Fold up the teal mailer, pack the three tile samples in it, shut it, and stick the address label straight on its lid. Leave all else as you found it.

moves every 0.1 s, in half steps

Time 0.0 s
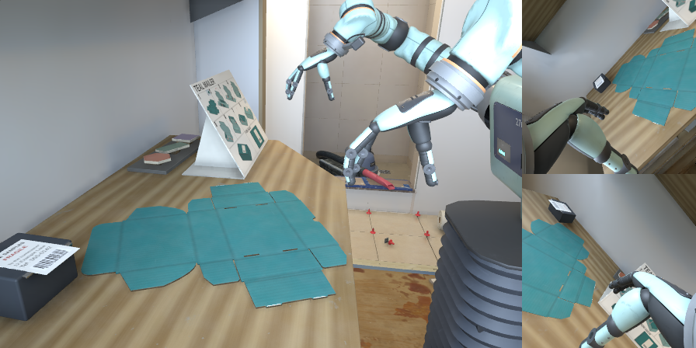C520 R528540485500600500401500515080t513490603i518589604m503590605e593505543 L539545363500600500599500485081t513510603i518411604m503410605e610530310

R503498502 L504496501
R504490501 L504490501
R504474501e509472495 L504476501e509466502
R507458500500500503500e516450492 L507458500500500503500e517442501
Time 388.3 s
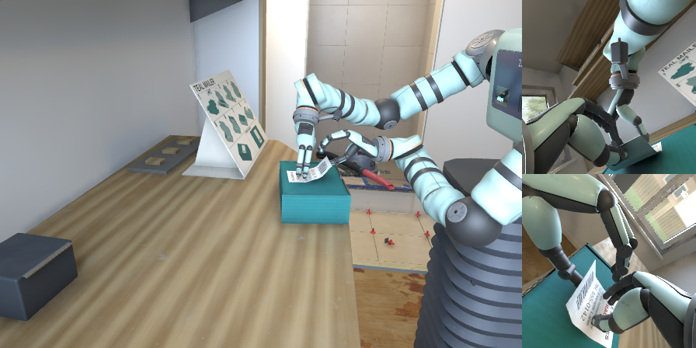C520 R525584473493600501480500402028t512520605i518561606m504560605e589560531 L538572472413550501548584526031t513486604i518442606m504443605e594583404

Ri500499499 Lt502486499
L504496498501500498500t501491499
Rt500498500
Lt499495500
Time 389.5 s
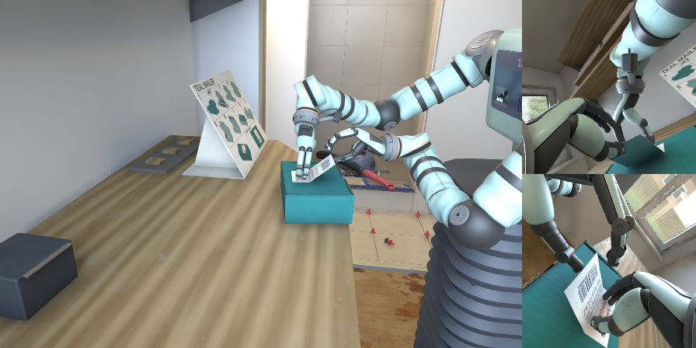C520 R525584473493600500480499402029t515517604i518559605m504560605e590561531 L542571472414550501549583526027t512482605i518442606m504443605e596584404

L522492501
Rt498498500i500502500 L510496500t501499500
Ri500503500 Lt501500501
Lt501501501
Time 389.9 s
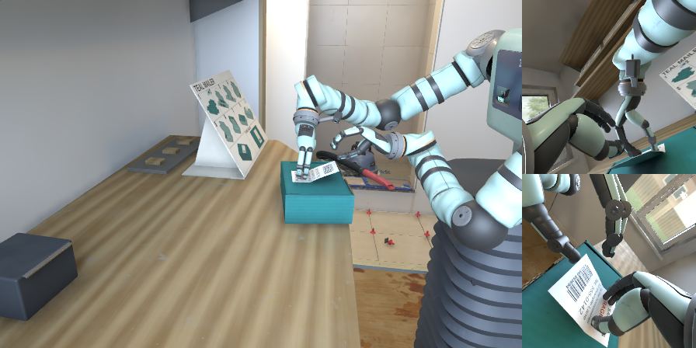C520 R525584473493600500480499402029t514518604i518560605m504560605e590561531 L545570472414550502549583526023t512478604i518442606m504443605e597584405

Rt498498501i500503501
hold
Rt497498501
R499506502 L499496492t500503500i500498500m499497501
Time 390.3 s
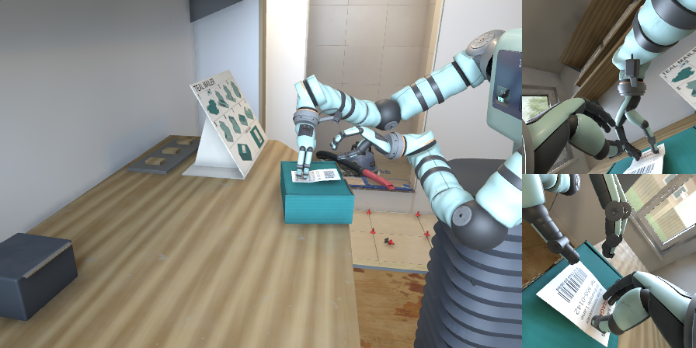C520 R525584473493600501480499402029t514518605i518560605m504560605e590561531 L545570472414550502549583526024t513479605i518442606m504443605e597584405

R499500502 L499488456498502499500t500508500i500492500m499491501
R500492500t496497500 L497480422495506496500t500509500i500491500m500490500e486492416
R500484497 L482482408492512494500e473478394
R507480498500498500500t500500499i500500499 L468486407489516491500e472464382
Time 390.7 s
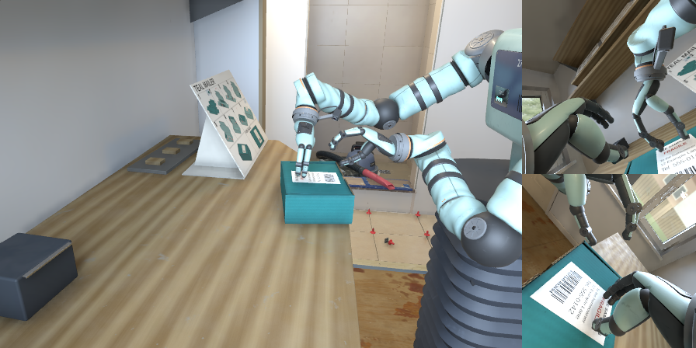C520 R525582473493600501481499402033t511516605i518563606m504560605e589560531 L542568456416554505554582519042t513488605i518433606m504433605e594582388

R531486496500488500500t502501499i500498499 L461488410486518492500m500499500e473448378
R546496495500480500500 L457490411485518491500e474428374
R536510500500486500500t501501500i500499500 L454492412483518489500e480410376
R516518499 L454492412484518488500e490396381
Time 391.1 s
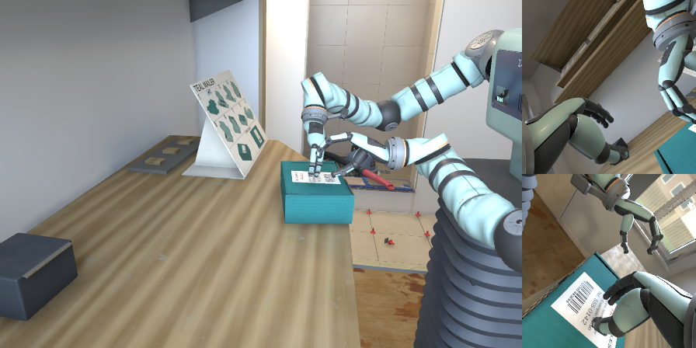C520 R531582472493600500490499400030t512517604i518561605m504560605e591562534 L533567438421560510561579503043t513488605i518433606m504432605e589567360

R506516499 L454492412484520488500e501384390
R503510500 L458492420486518489500e510386409
L477494452492510494500e507430452
R503502502 L493496487
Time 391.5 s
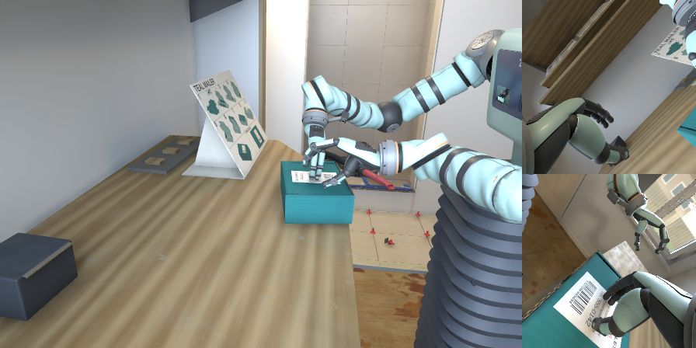C520 R532584472493600500490500400030t512517604i517560605m504560605e592563533 L525566422427567514566574488043t513488605i518433606m504432605e591545342

R505490504
R515476504t502501500
R543476500t501501500
R563490500
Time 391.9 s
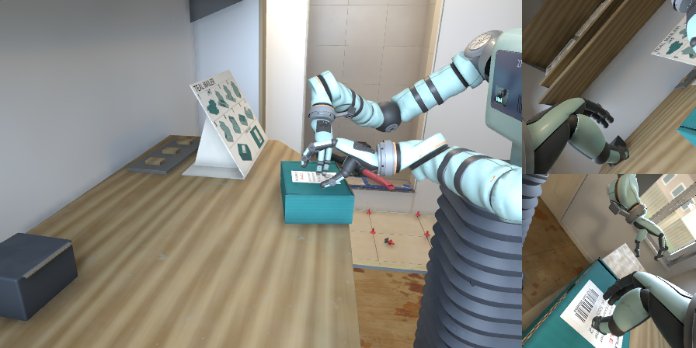C520 R538581472493600500490500400030t513518604i518561605m504560605e593563536 L525566422427567513566574488043t513488605i518433606m504432605e591545341

R546508500
R517518501e516518495
R503518502
R502514501
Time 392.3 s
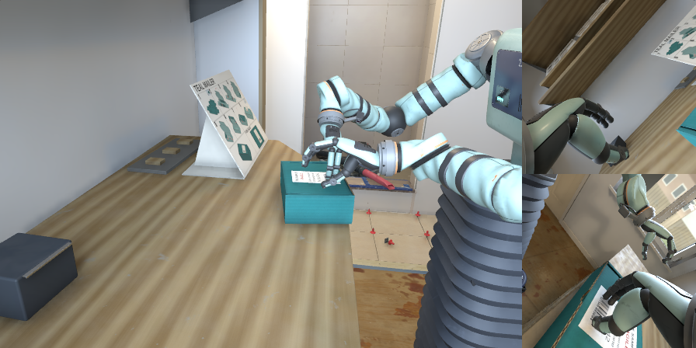C520 R541585472493600500490499400029t513518604i518560605m504560605e597567537 L525566422427567513566574488043t513488605i518433606m504432605e591545342

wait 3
L502496501
Rt500499500i501502500m500501500
R500496503t500493500i501509500m500507500
R500484507t500488500i501514500m500510500
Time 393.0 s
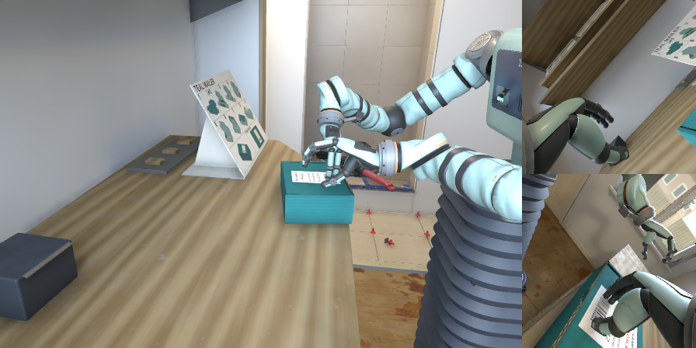C520 R541584472493600500490500400037t513515604i518565605m504564605e597567537 L525566422427567513566574488043t513488605i518433606m504432605e591545342

R499470522i500511500
R498464542t500495500i499504500
R497464563i499499500
R492462582t500501500
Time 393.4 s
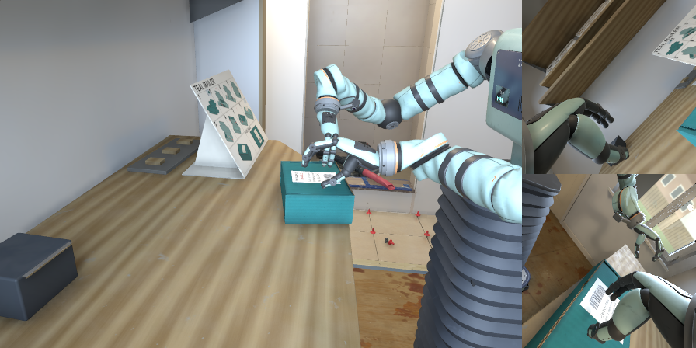C520 R540577483493600500490499400051t513507604i518572605m504570605e596563544 L525566422427567513566574488043t513488605i518433606m504432605e591545342

R489462590e506474545
R488464594e507474543
R488464594e507468546
R488464594e507464543
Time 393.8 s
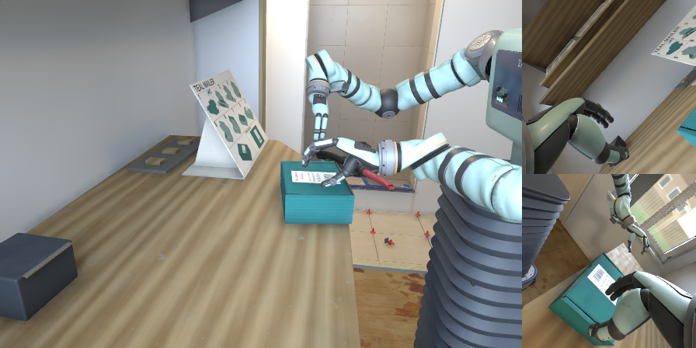C520 R537569504493600500490499400050t513508604i517571605m504570605e598557555 L525566423427567513566574488043t513488605i518433606m504432605e591545342

R489464593e508464539
R489464593e506464535
R493472568
R500486530
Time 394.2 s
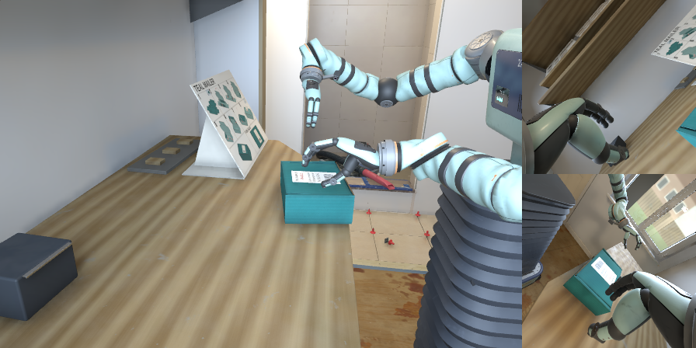C520 R534563520493600499490499400050t513508604i517571605m504570605e600549563 L525566423427567513566574488043t513488605i518433606m504432605e591545342

hold
hold
hold
hold
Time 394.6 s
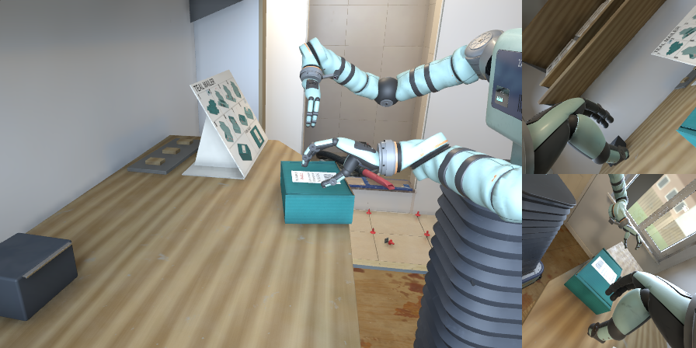C520 R534563520493600500490499400050t513508604i517571605m504570605e600549563 L525566423427567513566574488043t513488605i518433606m504432605e591545342

hold
hold
hold
hold
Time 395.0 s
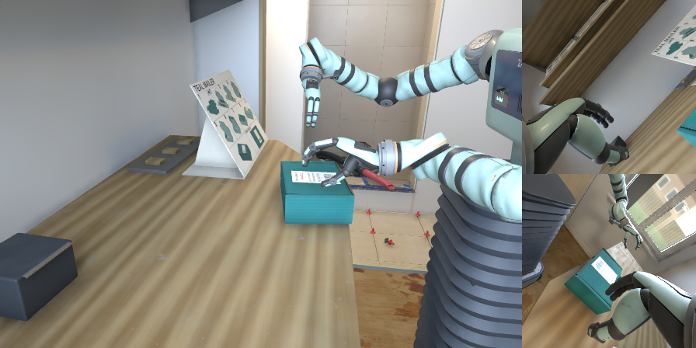C520 R534563520493600500490499400050t513508604i517571605m504570605e600549563 L525566423427567513566574488043t513488605i518433606m504432605e591545342

hold
hold
hold
hold
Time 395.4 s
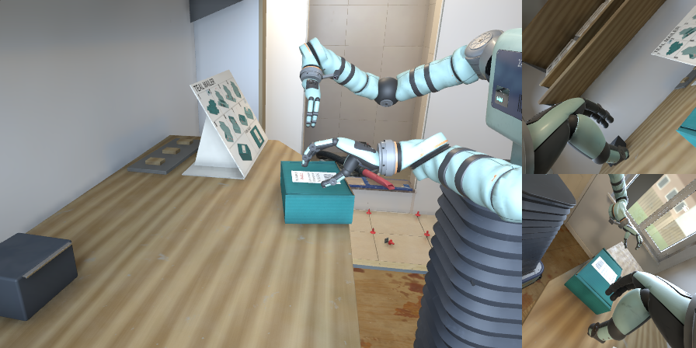C520 R534563520493600500490499400050t513508604i517571605m504570605e600549563 L525566423427567513566574488043t513488605i518433606m504432605e591545342

done
